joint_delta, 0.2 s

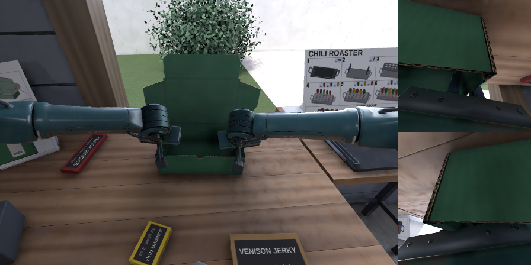R joints 90 27 -105 93 -128 72 -106, 583 -125 28, 56 -14 -82, -1 99 -17, 25. L joints 92 27 -106 94 -126 67 -106, 588 114 40, 58 7 -81, 4 99 11, 19. Torso joints 368. Base. Camera 113 0 450, 79 0 -61, 0 -100 0

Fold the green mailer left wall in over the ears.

R489495489496476491514499 L494491491483493498491509 T499 B500500500
